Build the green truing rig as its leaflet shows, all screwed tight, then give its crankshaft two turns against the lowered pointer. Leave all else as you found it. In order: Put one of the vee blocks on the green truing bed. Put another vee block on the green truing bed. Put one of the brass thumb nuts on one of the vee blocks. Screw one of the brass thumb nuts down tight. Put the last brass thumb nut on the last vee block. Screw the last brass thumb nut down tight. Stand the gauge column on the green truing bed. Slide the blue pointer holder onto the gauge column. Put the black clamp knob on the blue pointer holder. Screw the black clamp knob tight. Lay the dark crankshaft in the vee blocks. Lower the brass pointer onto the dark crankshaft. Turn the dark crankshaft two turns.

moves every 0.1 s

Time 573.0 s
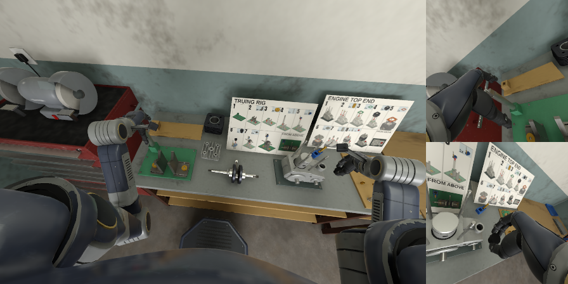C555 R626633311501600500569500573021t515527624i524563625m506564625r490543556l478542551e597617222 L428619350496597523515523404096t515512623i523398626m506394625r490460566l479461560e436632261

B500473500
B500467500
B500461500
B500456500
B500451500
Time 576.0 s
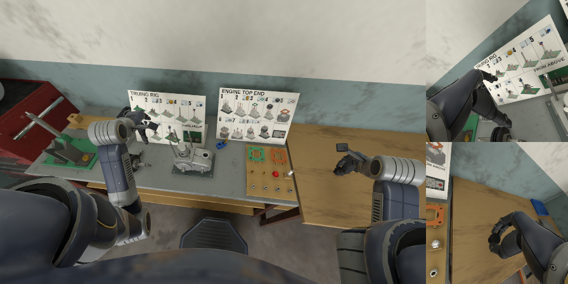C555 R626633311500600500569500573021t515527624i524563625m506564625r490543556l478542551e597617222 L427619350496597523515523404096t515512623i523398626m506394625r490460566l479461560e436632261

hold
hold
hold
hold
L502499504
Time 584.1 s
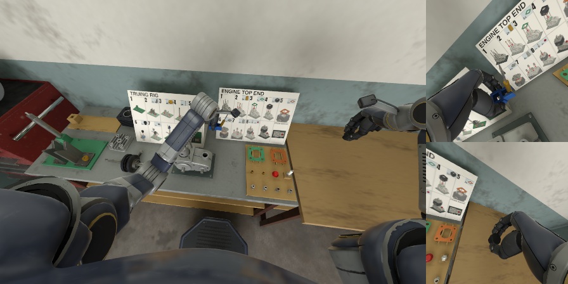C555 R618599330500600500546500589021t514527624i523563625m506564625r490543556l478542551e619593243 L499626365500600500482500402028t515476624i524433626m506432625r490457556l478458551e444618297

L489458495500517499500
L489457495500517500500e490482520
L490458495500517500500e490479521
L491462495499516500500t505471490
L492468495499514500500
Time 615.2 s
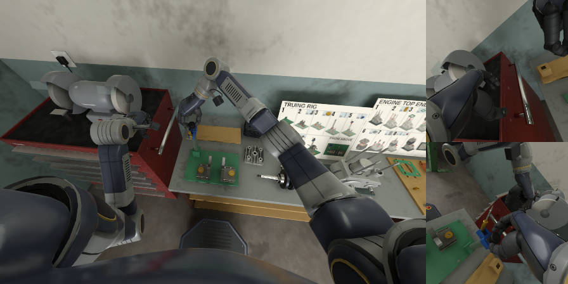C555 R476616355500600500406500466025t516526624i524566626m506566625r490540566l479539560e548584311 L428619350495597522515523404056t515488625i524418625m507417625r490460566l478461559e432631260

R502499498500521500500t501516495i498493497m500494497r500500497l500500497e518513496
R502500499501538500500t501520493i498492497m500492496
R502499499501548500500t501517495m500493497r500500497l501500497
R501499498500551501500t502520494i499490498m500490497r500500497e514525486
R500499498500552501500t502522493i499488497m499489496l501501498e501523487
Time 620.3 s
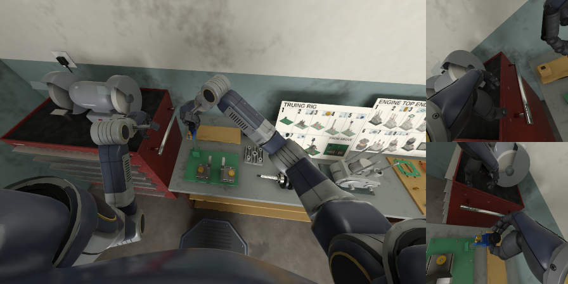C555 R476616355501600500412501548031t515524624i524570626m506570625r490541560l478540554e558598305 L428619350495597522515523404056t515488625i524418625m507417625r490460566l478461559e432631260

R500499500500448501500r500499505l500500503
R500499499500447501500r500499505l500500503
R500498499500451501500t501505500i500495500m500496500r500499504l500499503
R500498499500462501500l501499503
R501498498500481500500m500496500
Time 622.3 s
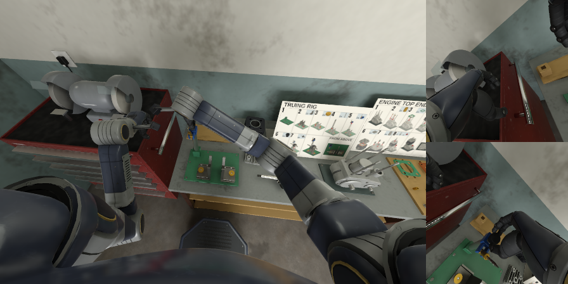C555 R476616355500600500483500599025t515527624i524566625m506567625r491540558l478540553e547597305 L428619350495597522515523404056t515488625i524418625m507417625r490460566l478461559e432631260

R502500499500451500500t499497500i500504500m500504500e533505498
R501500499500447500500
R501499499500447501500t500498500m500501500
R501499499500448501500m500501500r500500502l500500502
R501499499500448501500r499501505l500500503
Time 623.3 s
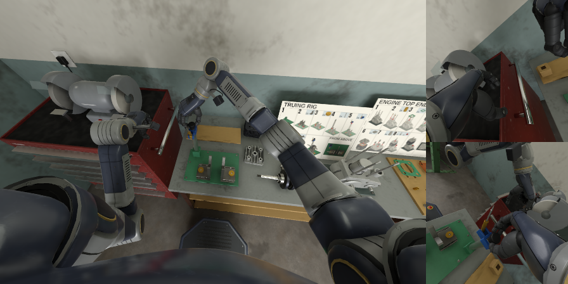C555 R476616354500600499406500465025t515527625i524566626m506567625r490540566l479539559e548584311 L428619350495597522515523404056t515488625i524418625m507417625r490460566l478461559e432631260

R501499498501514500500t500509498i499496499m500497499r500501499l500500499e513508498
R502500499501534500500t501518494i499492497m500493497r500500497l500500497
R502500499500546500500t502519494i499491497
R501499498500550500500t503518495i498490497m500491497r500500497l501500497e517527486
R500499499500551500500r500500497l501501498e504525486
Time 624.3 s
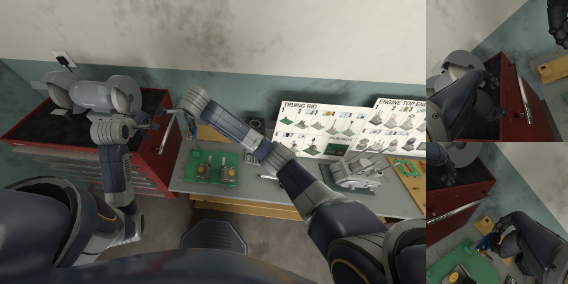C555 R476616354499600500483500598022t515529624i524565625m506566625r491540558l479540553e549599304 L428619350495597522515523404056t515488625i524418625m507417625r490460566l478461559e432631260

R501499499500536499500t502511497i499494498m500495498
R501499499500516499500t501505499i500497499m500498499
R501499499500491499500t500501500i500501500m500501500r500499501l500499501
R502499499500469500500t500499500i500502500m500502500e525503500
R502499499500455500500t499498500i500503500m500503500
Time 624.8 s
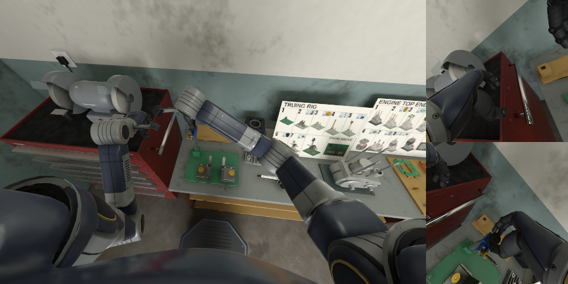C555 R476616355500600500474500597025t515527624i524567625m506568625r491540558l479540553e549597305 L429619350495597522515523404056t515488625i524418625m507417625r490460566l478461559e432631260

R502500499500448500500t499497500i500503500m500503500
R501500499500447501500m500501500
R501499499500447501500t500498500i500502500r500500502l500500502
R501499499500448501500m501500500l500500503
R500499499500448501500r499501504
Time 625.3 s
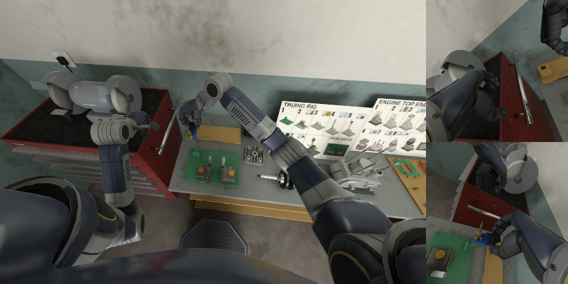C555 R476617355501600500405501531030t514524624i524570625m506569625r491540560l478540555e558596306 L428619350495597522515523404056t515488625i524418625m507417625r490460566l478461559e432631260

R500499499500447501500r499500504
R500498499499452501500t501505500i500495500m500496501r499500505l501499504
R500498498500462501500r500500504
R500499498500478501500t500501500i500498500m500499500
R501499498500502500500t500505499i499499500m500498499r500501500
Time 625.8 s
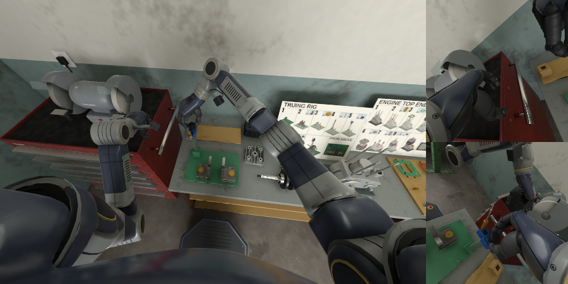C555 R476616354500600500406500467026t515526625i524567625m506567625r490540566l479539559e548584311 L428619350495597522515523404056t515488625i524418625m507417625r490460566l478461559e432631260

R502499499500524500500t500512497i499495499m500496498r500500497l500501498e520515495
R502500499501540500500t502519494i499492498m499492497l501500497
R501500498500549500500t502517495r500500497l501500497
R500499498500551500500i499491497m500491497r500500497l501500497e510527485
R500499499500552500500t503515496r500500497
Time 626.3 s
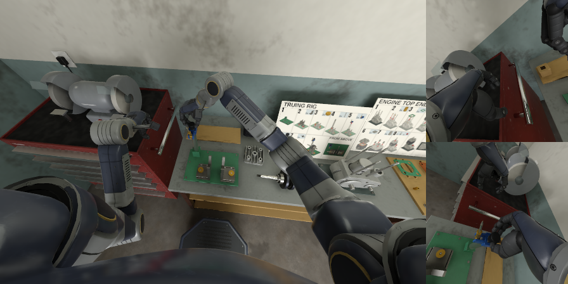C555 R476616355500600500411500546021t514529624i524565625m506566625r490540562l479539555e558596306 L428619350495597522515523404056t515488625i524418625m507417625r490460566l478461559e431631260

R500499499500554500500t503514496i498492498m500492497r500500497l500500498
R500499499500554500500i498494498r500500497l500500498
R500499499500554500500t503513497m499494498l500501498
R500499499501552499500t503512497r500501497l500501498
R500499499501543499500i499494499e472487505
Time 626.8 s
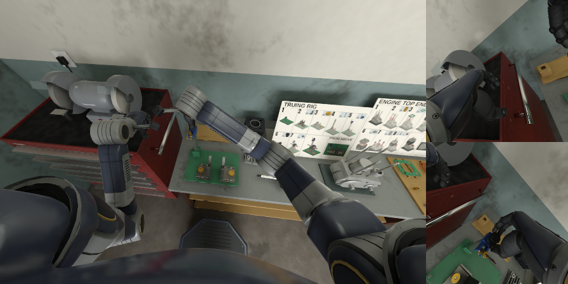C555 R476616355500600500490500599022t515529624i523566625m506566625r490540558l479540552e548599304 L428619350495597522515523404056t515488625i524418625m507417625r490460566l478461559e432631260

R501498499500530499500l500501499
R502498499500516499500t502510498i499495499m500496499r500501499
Rt501508498i500496499m500497499l500501499
Rt501507498r499502499
Ri500497499l500501500
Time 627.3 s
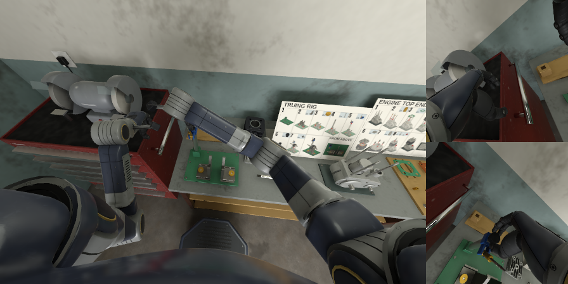C555 R476616355500600500511500599023t515528624i524566625m506566625r490542556l478541551e542596305 L428619350495597522515523404056t515488625i524418625m507417625r490460566l478461559e432631260

Rt501505499i499498499m500498499r500501500
R500499499500498500500t500502500i500499500m500499500r501499500
R501499499500495500500t500499500i500501500m500501500l500499500
R501499499500486500500t500498500i500502500m500503500r500499500
R501499499500474500500t500497500i500504500m500504500
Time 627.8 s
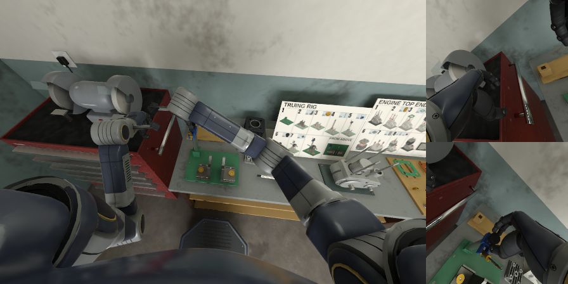C555 R476616355501600500494500600027t515526624i524568625m506568625r491541556l478541551e544597305 L428619350495597522515523404056t515488625i524418625m507417625r490460566l478461559e432631260

R502500499499461500500
R502500498499451500500m500501500e533505499
R502500498500447501500t500498500r500498502l501499502
R501499499500447501500t500499500r500499506l501499505
R500499499500448501500r500499505
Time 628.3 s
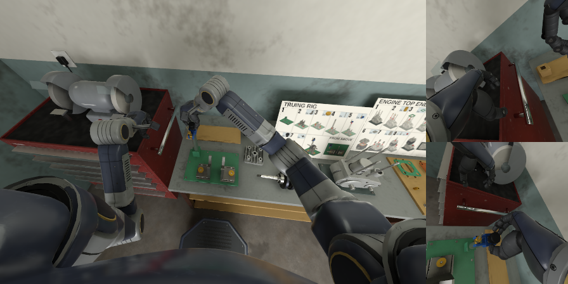C555 R476616355501600500416501555032t515523624i524571625m506570625r490540560l479540554e558598305 L428619350495597522515523404056t515488625i524418625m507417625r490460566l478461559e431631260

R500499499500448501500
R501499499499447501500r500500502l500500502
R501499499499449501500t500505500i500495500m500496500r500500504l500499504
R500498499500458501500m500495500
R500498498500471501500t500502500i500499500m501500500
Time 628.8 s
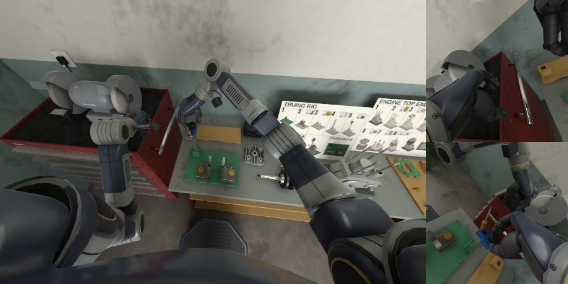C555 R476616355500600500405500470025t515527625i524567626m506566625r490540565l478539559e550586310 L428619350495597522515523404056t515488625i524418625m507417625r490460566l478461559e432631260

R501499498500495500500t501509498i499496499m500497499r500501500l501500499
R501500498500518500500t502518495i499492498m500493497r500500497l501500497e516511496
R502500498501536500500t502519494i499491498m500491497
R502499499501547500500t502517495r500500497l501500497
R501499498500551500500i498491497r500500497e515526486
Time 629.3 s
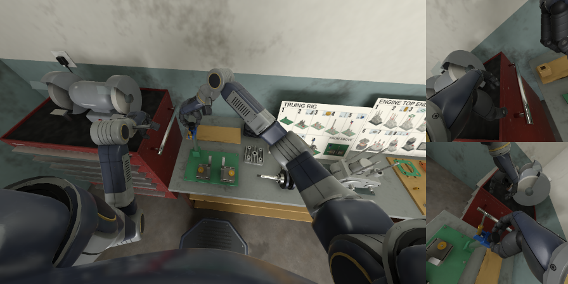C555 R476616355500600500403500523021t514529624i524566625m507566625r491540562l479539556e557592308 L428619350495597522515523404056t515488625i524418625m507417625r490460566l478461559e432631260

R499500498500552500500t502515496i498492498l501500498e501524486
R499499499500553500500t503513496m499493498r499500497l500500498
R500499499500554500500i499494498m499494498l500500498
R501499499500555500500t503511497m500495498r500501497l500500498
R500499499501554500500t502510498i499495499m500496499l500501498
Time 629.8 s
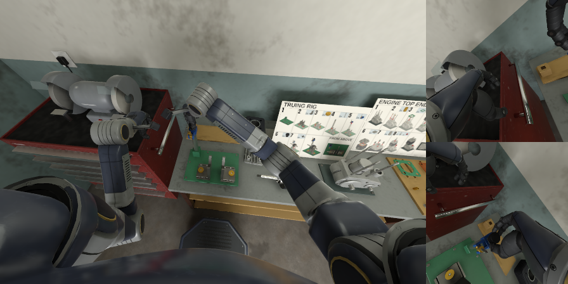C555 R476616355499600499468500595022t515529624i524566625m506565625r490540558l479539553e552600303 L428619350495597522515523404056t515488625i524418625m507417625r490460566l478461559e432631260

R500499499501545499500r500501498e471488506
R500499499500534499500t502511497r499501499l500501499
R501499499500520499500r499501499l500501499
Rt503509498i500496499r500501499
Rt503508498m500497499r500502499l500501499
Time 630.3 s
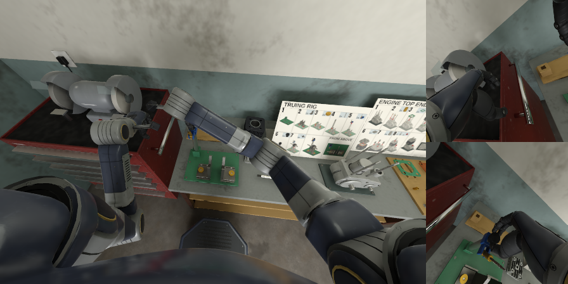C555 R476616355500600501510499599022t515528624i524566625m506566625r490542556l478541551e542597304 L428619350495597522515523404056t515488625i524418625m507417625r490460566l478461559e432631260

Rt502507498
Rt501506499i499497499m500498499l500501500
Rt500503500i499499500m500499500r500499500l500500501
R501499499500498500500t500499500i500501500m500501500l500499500
R501499499500490500500t500499500i500502500m500502500
R501499499500482500500t500497500i500503500m500503500
R502500499500472500500t500497500i500504500m500504500
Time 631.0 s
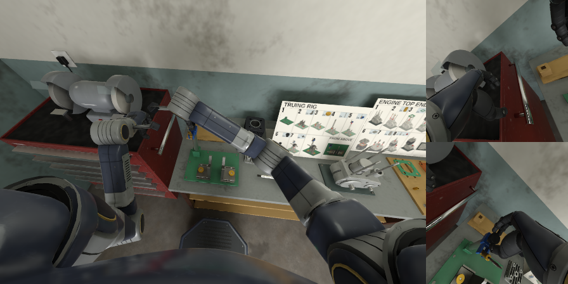C555 R476616355500600500495500600027t515526625i524568625m506568625r490542556l478541551e545597304 L428619350495597522515523404056t515488625i524418625m507417625r490460566l478461559e432631260

R502500499500463500500m500502500e528504499
R501499499500458500500m500501500r500500503l501499502
R501499498500458501500t501500500i500499500m500499500r500499504l501499505
R501499499500465501500r500499507l501499504
R501499499500474501500
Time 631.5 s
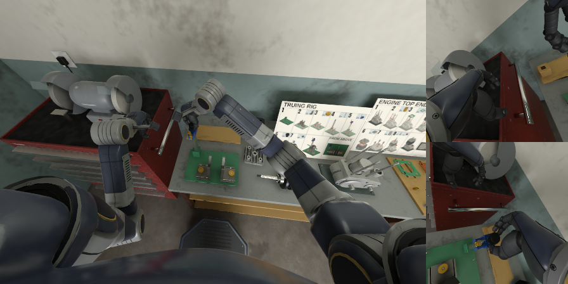C555 R476616355500600501430500572031t515524625i524570625m506569625r490541560l479539555e557599304 L428619350495597522515523404056t515488625i524418625m507417625r490460566l478461559e432631260

R501499499500485501500r500500504l500500504
R501499499500494500500r500500502
Rr500500502l500500503
Rt500503500i500497500m500498500r500500502
Rt500505500i500495500m500495500l501500501
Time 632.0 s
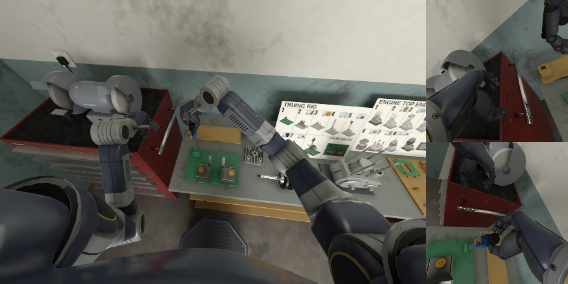C555 R476616355500600500421500561029t515524625i524569626m506569625r490540565l478539559e558598304 L428619350495597522515523404056t515488625i524418625m507417625r490460566l478461559e432631260

Rt500505500i500494500
Rt500505500i500494500m500495500
Rt500505498i499497499m500498499
Rt502521493i498491497m500492496r500500498l500500498
Rt503534486i497485494m499486493r500500497
Rt504538483i497481493m499483492l501500497
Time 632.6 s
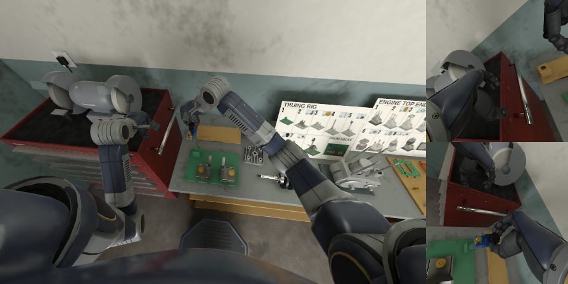C555 R476616355500600500421500561020t515529624i523564625m505564625r490541564l479539558e558598304 L428619350495597522515523404056t515488625i524418625m507417625r490460566l478461559e432631260

R501499499500501500500i497480492m499482492r500500497
R501499499500507500500t505537483r500500497l501500497
R501499499500514500500
R501500499500519500500m501483492r500500497l500500498
R501500499500521500500t505535484i498481493m501484493l500500498e495499501
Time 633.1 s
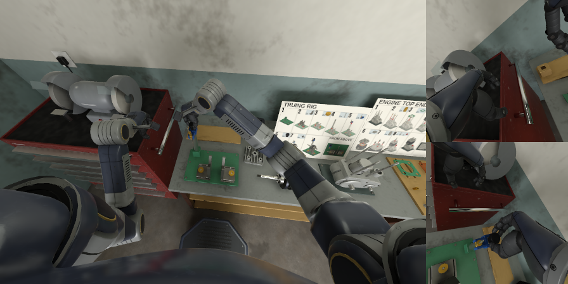C555 R476616355500600500437500578020t515529624i523564625m505564625r491540560l479539554e556599304 L428619350495597522515523404056t515488625i524418625m507417625r490460566l478461559e432631260

R501499499500521500500
R501499499501519500500t505533486i497483494m500484493r500501497l500501498
R501499499501512500500t505532487m499485493
Rt506531487i497485494
Rt507530488i498485495r499501499l500501499
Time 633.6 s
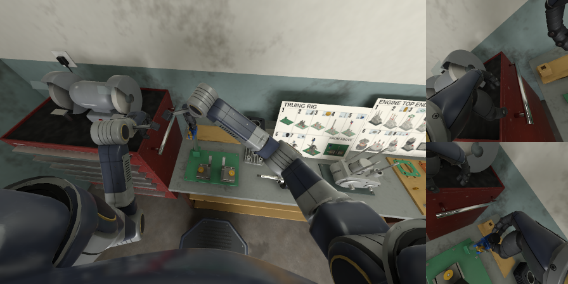C555 R476616355500600501456499590020t513529624i524563625m505565625r490542557l479541551e554599304 L428619350495597522515523404056t515488625i524418625m507417625r490460566l478461559e432631260

Rm500485494
R502499500500501500500r499501499
R501500500500509500500t507529489m500486494r500501499l500501500
R501500499500518500500i497486495
R501500499500522500500t508528489
R501500499500523500500
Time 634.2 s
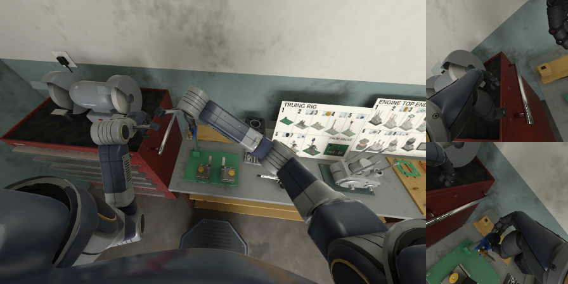C555 R476616355500600500480500598019t511529624i524563625m506565625r490543556l478542551e550599304 L428619350495597522515523404056t515488625i524418625m507417625r490460566l478461559e432631260

R502499499500521500500
R502499499500519500500t511529489
R502499499500513500500
hold
Rt514528489m500484493
